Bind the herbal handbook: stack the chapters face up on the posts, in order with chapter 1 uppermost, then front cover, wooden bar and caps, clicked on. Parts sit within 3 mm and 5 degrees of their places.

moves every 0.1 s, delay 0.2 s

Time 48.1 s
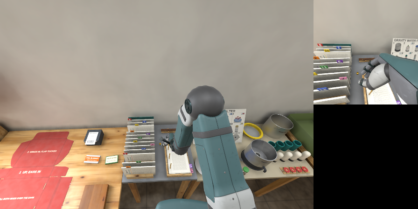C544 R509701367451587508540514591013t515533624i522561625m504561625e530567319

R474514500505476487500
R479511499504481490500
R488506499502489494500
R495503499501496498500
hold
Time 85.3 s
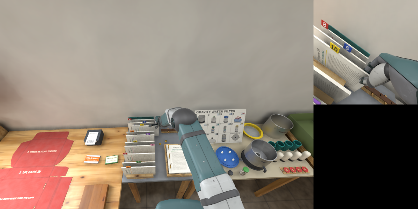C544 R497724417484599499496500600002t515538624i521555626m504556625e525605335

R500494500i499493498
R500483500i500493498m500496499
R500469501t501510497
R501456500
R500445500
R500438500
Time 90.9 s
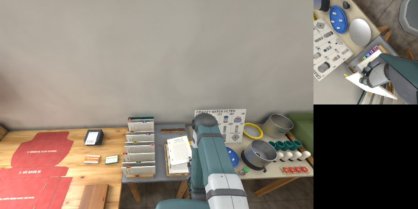C544 R551714346494491599512599510001t514538624i521554625m504556625e548616339

hold
R499505499
R499509498
R498509497
R497506496500499500500
R496504497
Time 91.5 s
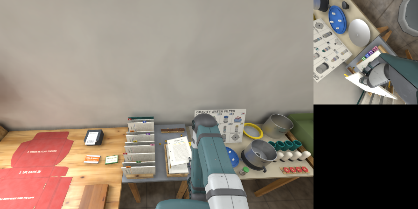C544 R551715345493492599512599509001t514538624i521554625m504556625e548617339

R496504497500499500500m501495498
R496503497500499500500
R496502497500499500500
R498506498502499500500
R501511499504499499500
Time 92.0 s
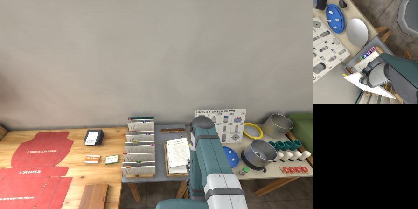C544 R549718344492492599512599509001t514538624i521554625m505556625e547621339

R502514499505500498500
R502514499505500498500
R502514499505500498500t503511497i499495498
R502513499505500498500
R501508499504500499500
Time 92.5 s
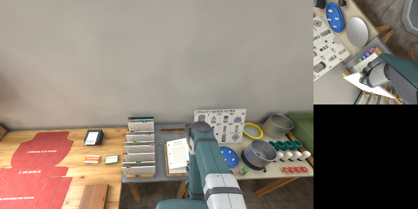C544 R549723343490486599514598515001t514538624i521554625m505555625e547630338

hold
R500500500
hold
R500501500
R500507500
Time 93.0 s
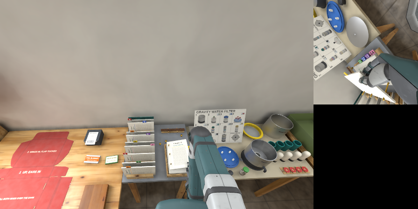C544 R550727343490481598516597520001t515538625i521554625m505555625e548636337

R500514500
R500518500
R500518499499500500500t502508497i500495498m500497498
R500512495495500500500t501503499i500498499m500499499
R500506491491500500500t500499500i500501500m500501500
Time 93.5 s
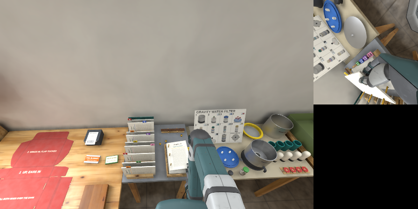C544 R550732343490481598516597520001t515538625i521554625m505555625e548640336

R500506489486500500500t500497500i500504500m500504500
R500508490482500500500t500496500i500504500m500505500
R500510493480500501500m500503500
R500510494480500501500
R501508496484500500500
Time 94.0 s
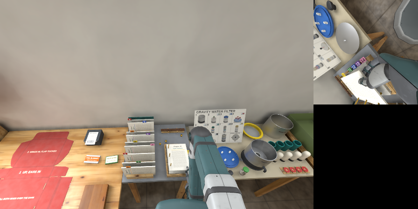C544 R550738339490503599516599499009t515534625i521559625m505559625e548636337

R501504496489500500500t500498500i500501500m500503501
R501500485494500500500t500499500
R501497476m499503501
R501497480500501500500m499501500
hold
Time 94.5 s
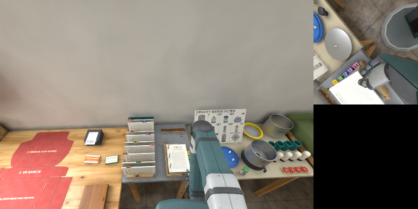C544 R550741334490523597515596478013t515532625i521561626m505560625e548627339

hold
R500500500500500500500
R500497500500499499500
R501483503500497497500
R501466508500493493500
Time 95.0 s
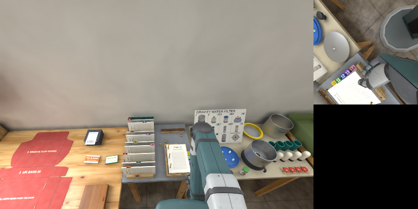C544 R550740330491523597515596478013t515532625i521561626m504561625e549629338

R500453511499489489500
R498449511499485487500
R493456514500481484500
R488467518500477482500
R483477521500474481500
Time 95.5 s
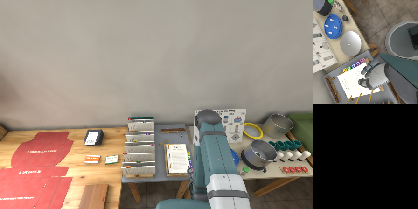C544 R549721334478527594534592481013t515532625i521561626m504561625e550610338

R480482522500473481500
R478483521500472481500
R478483519500471480500
R478482517500471480500
R478482516501472481500
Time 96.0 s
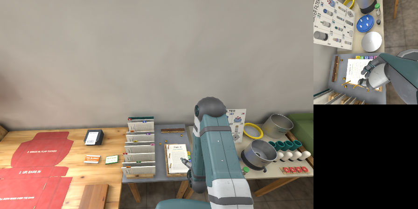C544 R539710344448540576566575505013t515532625i521561626m504561625e545589333

R478481513501472481500
R478481511501471481500
R478480509502471481500
R478481508502471481500
R476484505503471481500
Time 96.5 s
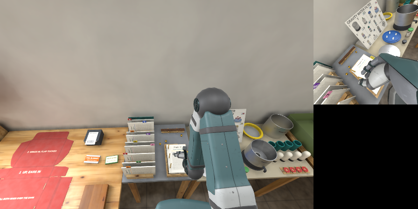C544 R528702350435560546576549543013t515532625i521561626m504561625e539572324

R474489501503471482500
R471499496504471483500
R467509491504470484500
R465516487505470484500
R465518485506470485500
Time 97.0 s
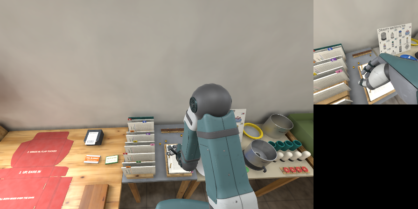C544 R516698349441579518555523580013t515532625i521561626m504561625e533563316

R466518483507470485500
R468518482507471486500
R473516484506474488500
R479513487505480490500
R488507491503488495500
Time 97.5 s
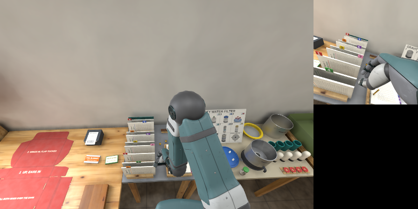C544 R500707341460592500511504599013t515532625i521561626m504561625e520570318

R495502496
R499500499500499500500
hold
hold
R500514499
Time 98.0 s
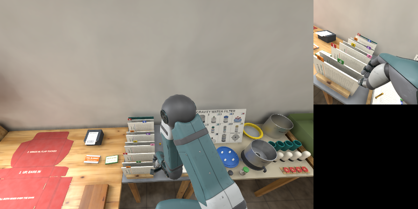C544 R496710338467594499496500600013t515532625i521561626m504561625e514574318

R500526498
R500527499
R500518500
R500509499
hold
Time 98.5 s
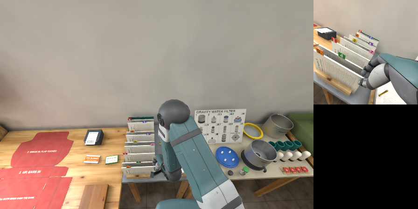C544 R496719337467594498496500600013t515532625i521561626m504561625e512582322

hold
Rt500507500i500494500m500495500
hold
Rt500507500i500494500m500495500
Rt500506500i500494500m500495500
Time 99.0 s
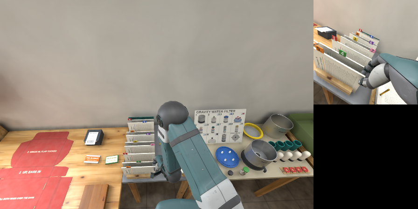C544 R496720337466594498496500600008t515535625i521558626m504559625e511585323

Rt500502499i500499499m500495500
Rt500505498i499496498m500500499
Rt500509497i499494497m500500499
Rt501513496i499491497m500499499
R502500500t501513496m500498499
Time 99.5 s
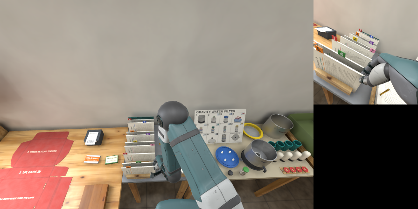C544 R496720337466594498496500600000t515539625i521555626m504553625e511585323

R510499501500500497500i499490497
R518499501500500495500t501511496i499490496
R523499501501500494500
R523499500501500495500t501508497i500492497
R515499500500500496500t500503499i500498499m500499500
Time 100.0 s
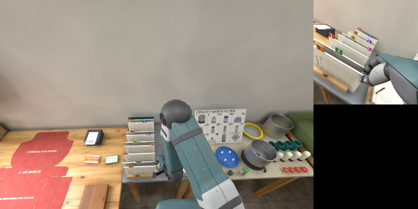C544 R501720338470595498496500600000t515540625i521555626m504553624e514584324

R506500501t500499500i500501500m500502500
Rt500497500i499504500m500504500
Rt500495500i500505500m500506500
R500500500t500494500i500505500m500507501
Ri500502500m500504501
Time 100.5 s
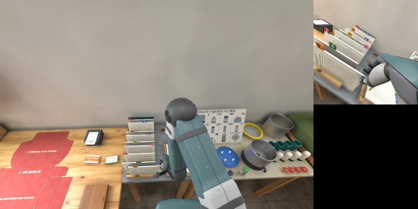C544 R506720338475597499496500600004t515538625i521558626m504555624e518583326

Rt500498500
hold
hold
R498502500
R491509500500500502500
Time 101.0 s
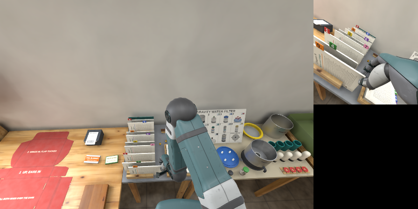C544 R506720338475597499496500600012t515533625i521561626m504560625e518583326

R485515499500500504500t500507499i500493499m500495500
R487512499
R494505500t500506500i500494500m500495500
Rt500502500i500497500m500495500
Rt500501500i500499500m500499500
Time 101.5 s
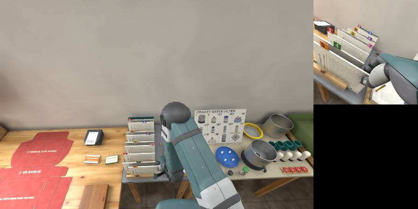C544 R502724338471596499495500600003t515538624i521556625m504556625e515588326

Rt501505498i500497498m500499499
Rt501510496i500495497m500499498
Rt501511496i500494497m501497498
R500498500
R500488500t501509497i499493498
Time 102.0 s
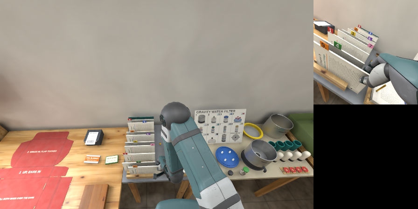C544 R501724338471596498495500600001t515539624i521555625m504555625e514589326

R500476500
R500461501
R500450501
R498442504
R497439507
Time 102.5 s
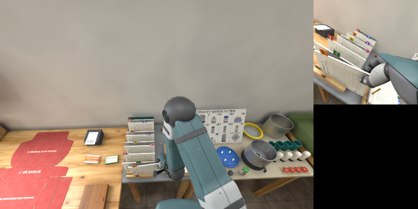C544 R501713338471596499495500600001t515539624i521555625m505555625e516579322

R498439512
R502441515500500498500
R513446516500501496500
R524452516500502495500
R528464515500505497500
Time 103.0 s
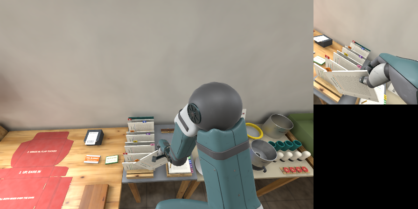C544 R502683344473596499496500600001t515539624i521555625m505555625e527550299

R527475515501509501500
R520488516501515507500
R514497518502519513500
R511501518502521516500
R511501518503521516500
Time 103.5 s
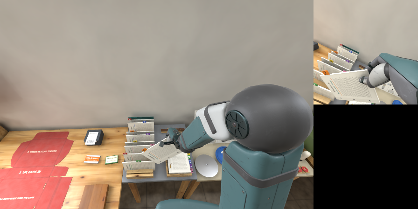C544 R513669351470595504512500599001t515539624i521555625m505555625e538540284

R512501517503521517500
R513501516503521517500
R514500515503520518500
R515500514504520518500
R516499513504519518500
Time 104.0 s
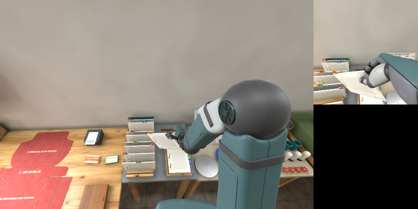C544 R518669361448582523547505588001t515539624i521554625m505555625e539543292

R517499513504519518500
R518499513504519519500
R518500511504519519500
R517502508504518520500
R516505505503517520500
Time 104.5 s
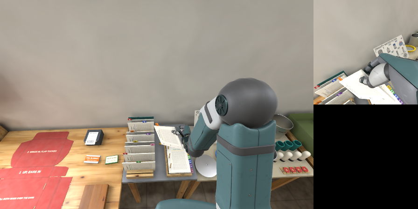C544 R525668368437561548570519569001t515539624i521554625m505555625e541547299

R515510501501517520500
R514514498500517521500
R513517495500516522500
R512518494501516522500
R512517492501516522500
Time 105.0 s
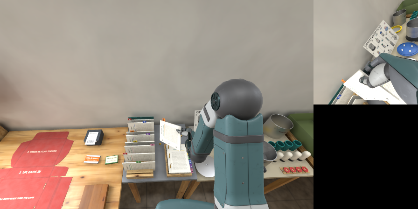C544 R532672371437536569576544547001t515539624i521554625m505555625e543554308

R513517491500516522500
R513517490500516522500
R513517489500516521500
R513518488501516522500
R513519486501516522500
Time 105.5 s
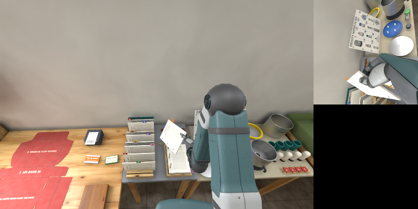C544 R539680367449513585564572527001t515538624i521554625m505555625e545565319

R512525484501515522500t502511497m499498500
R511531482502515522500
R510537478503515522500
R509541474503514522500
R507541471504512520500
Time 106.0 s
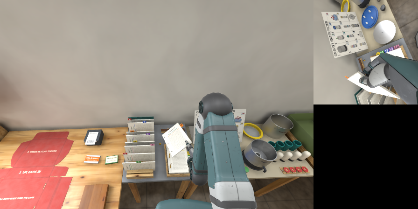C544 R546692359472496596537592515002t514538625i521554625m504556626e546582330

R506538471504510517500
R504530476504507511500
R502523482503503506500
R501513490502501502500
hold
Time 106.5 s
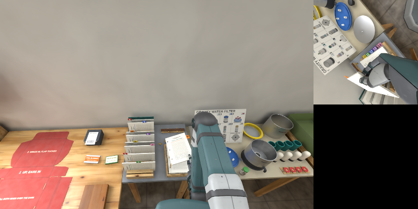C544 R550710346492484598513598516002t514538625i521554625m504557626e548614339

Rt503511496i500495498m501496498
hold
hold
hold
R503501504497501501500
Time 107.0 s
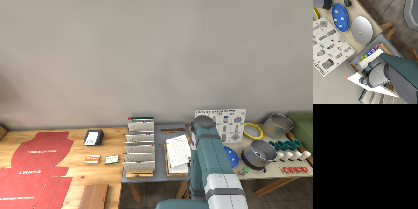C544 R550712345493483598512598517002t515538624i521554625m504557625e548620339

R506501507494502501500
R505500506495501500500
hold
R500500501499500500500
hold
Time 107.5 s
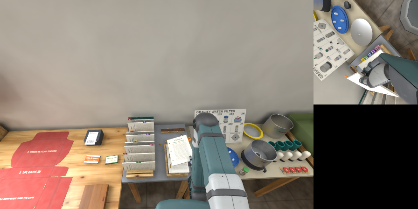C544 R552713347494490599512599511002t515538624i521554625m504557625e549615339

hold
R500504499501500501500
R499509498
R498509497
R497506496501499500500t504511496m500495498
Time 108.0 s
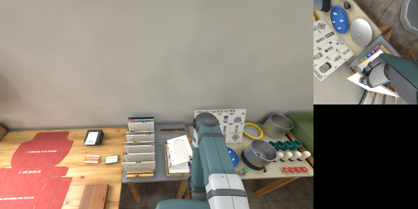C544 R552714347495490599512599511002t515538624i521554625m504557625e549615339

R497504496
R496504497501498500500
R494502496500498500500
R493502494500498500500
R495506495502498500500
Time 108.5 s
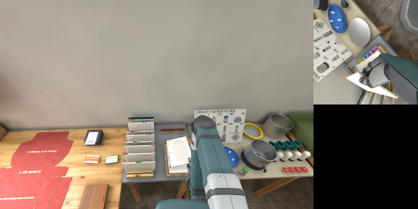C544 R550717345493489599512599512002t515538624i521554625m504556625e548620339

R499513497504500500500
R501516498506500500500
R502516498506500500500
R502516498505500500500
R502515498505501500500
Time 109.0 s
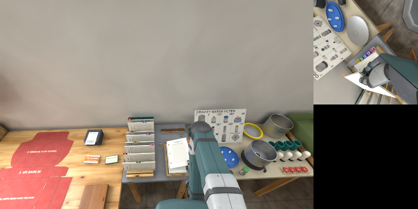C544 R549722343492483598512598518002t515538624i521554625m504557625e547629338

R501510499
hold
hold
R500500499
R500501499
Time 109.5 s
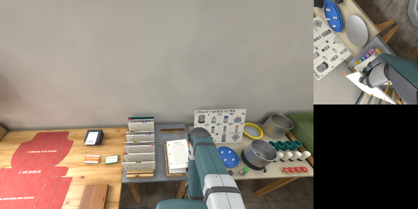C544 R550726343493478597512597523001t516538624i521555625m504555625e547638337

R500506500
R500511500
R500514500
R500514499499500500500t501508497i500496498m500498499
R500510495494500500500t500503499i500498500m500499500
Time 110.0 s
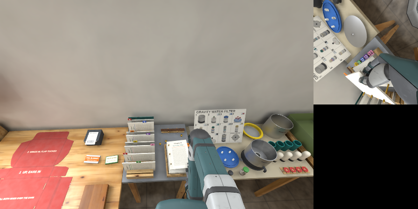C544 R550730343493478597512597523001t516538624i521555625m504555625e547641336

R500507491488500500500t500499500i500501500m500501500
R500507488483500501500t500497500i500503500m500504500
R500508489481500501500m500504500
R500509492480500500500
R501510495480500500500m500501500
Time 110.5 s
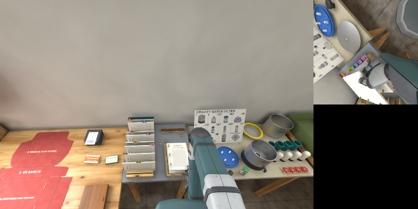C544 R550736339493499600511599502007t516535624i521558625m504558625e547635337

R501508497484500500500
R500504496489500500500t500499500i500501500m500503500
R500500485494500500500i500502500
R501497476
R501497480500501500500
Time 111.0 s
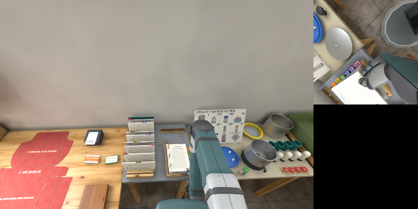C544 R550740336493522597512597479010t516534624i521559625m504559625e548626339

Rt500499500
hold
R500500501500500500500
R500497501500499499500
R501483504500496496500
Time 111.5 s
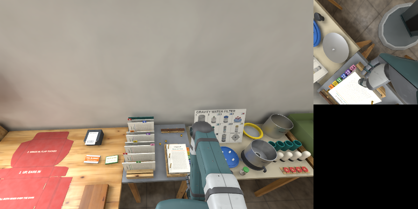C544 R550739330493523597511597478012t516533624i521560625m504561625e548628338

R501468508500492492500
R501457513499487487500
R499456518499483484500
R494468528500479482500
R489483539500476481500
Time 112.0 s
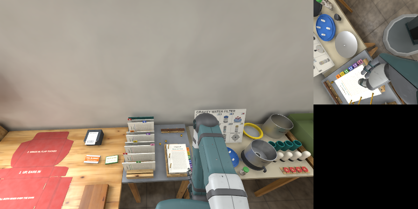C544 R550726334483525595527594480012t516533624i521560625m504561625e550616339

R485493548499474481500
R482496553499473481500
R480495554500472480500
R479491553500472480500
R478486552500473480500
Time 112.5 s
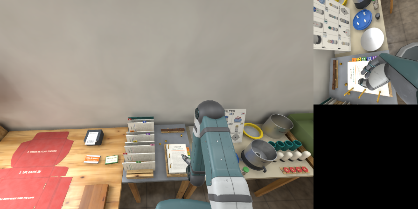C544 R542719355454537581561579499012t516533624i521560625m504561625e547595335

R477482551500473481500
R476477549500473481500
R475473548501472480500
R475468545501472480500
R474466543501472481500
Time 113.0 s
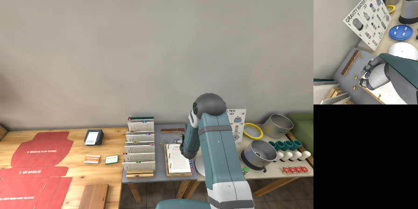C544 R530711380437556553577554534012t516533624i521560625m504561625e542582330

R474469540502473482500
R474476539502474482500
R475489539502476483500
R475501540502477484500
R474511539502477485500
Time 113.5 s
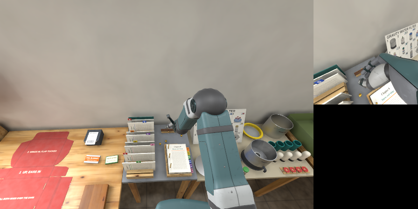C544 R517698401440576525565528570012t516533624i521560625m504561625e537573325

R473514538503476484500
R471516537503475484500
R471516536503474483500
R470515534504474483500
R471514530504474483500
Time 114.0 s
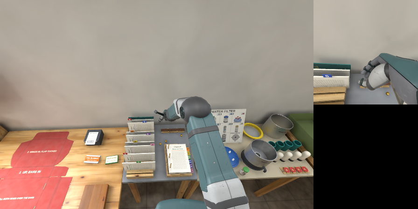C544 R504704420458591506535511593012t516533624i521560625m504561625e531586331

R474512524504476485500
R480509517504481488500
R489505509502489493500
hold
R499500500
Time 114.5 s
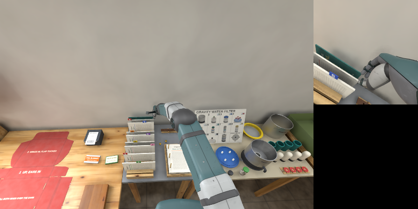C544 R492710432482598499497501600012t516533624i521560625m504561625e525605335

hold
R500502500
R500513499
R500524499
R500525499
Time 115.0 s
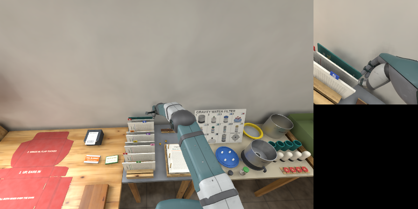C544 R492711432483599499496501600012t516533624i521560625m504561625e524607335

R500518499501500500500
R500509499
hold
hold
Rt499505500i500495500m500496500
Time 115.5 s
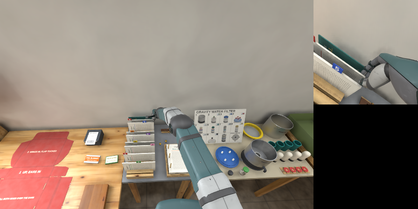C544 R492720432483599499496500600012t516533624i521560625m504561625e524615336

hold
Ri500495500m500496500
Rt500504500i500494500m500496500
Rt500504500i500494500m500496501
Rt500499500i500499499m500496500
